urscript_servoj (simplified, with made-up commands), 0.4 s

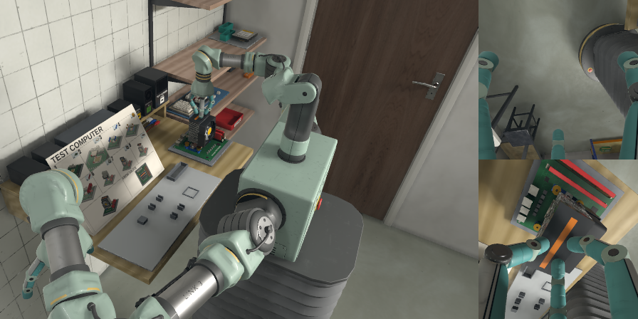R joints 108 64 -111 80 -114 104 -16, 501 -487 186, 0 0 -100, -100 2 0, 25, tips 0 -21 146, 18 11 146, -18 10 146. L joints 139 81 -114 119 -123 138 -85, 328 428 308, 0 0 -100, 30 -95 0, 142, tips 0 82 147, 71 -41 147, -71 -41 147. Torso joints 368. Base. Camera -89 765 1011, 24 -76 -60, -92 -38 12
right: servoj([1.8783, 1.1094, -1.9427, 1.4023, -1.9858, 1.8085, -0.2857])
right: rq_move(210)
right: set_thumb([0.000, -0.021, 0.146])
right: set_index([0.018, 0.011, 0.146])
right: set_middle([-0.018, 0.010, 0.146])
left: servoj([2.4268, 1.4056, -1.9836, 2.0750, -2.1554, 2.4117, -1.4898])
left: rq_move(0)
left: set_thumb([0.000, 0.082, 0.147])
left: set_index([0.071, -0.041, 0.147])
left: set_middle([-0.071, -0.041, 0.147])
set_torso([0.368])
set_base([0.000, 0.000, 0.0000])

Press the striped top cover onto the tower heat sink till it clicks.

right: servoj([1.8381, 1.1056, -1.9361, 1.3933, -1.9760, 1.7699, -0.2720])
right: rq_move(208)
right: set_index([0.018, 0.011, 0.147])
right: set_middle([-0.018, 0.011, 0.146])
left: servoj([2.4205, 1.3986, -1.9833, 2.0692, -2.1506, 2.4043, -1.4851])
set_base([0.000, 0.000, -0.0004])
